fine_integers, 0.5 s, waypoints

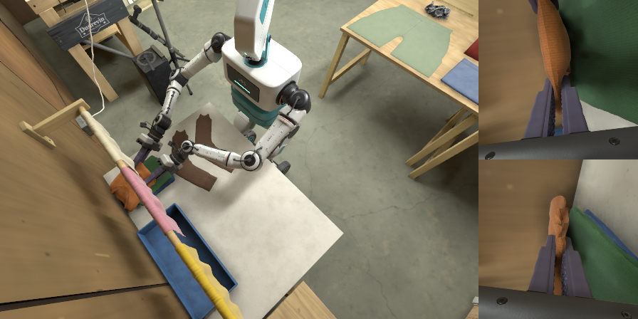R 730 -148 85, 93 18 -33, -33 -2 -94, 8. L 725 -38 87, 93 -14 -33, -33 0 -94, 9. Base. Camera 640 562 1152, -26 -33 -91, -74 68 -4
72968,-14821,8549,-15229,13143,-8772,838,72469,-3763,8679,-13988,15561,-11528,888,0,0,0

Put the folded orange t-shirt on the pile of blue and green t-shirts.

68849,-14917,6496,-15676,13596,-8374,414,68420,-3819,6581,-14511,16023,-11167,566,-6,-2,-1
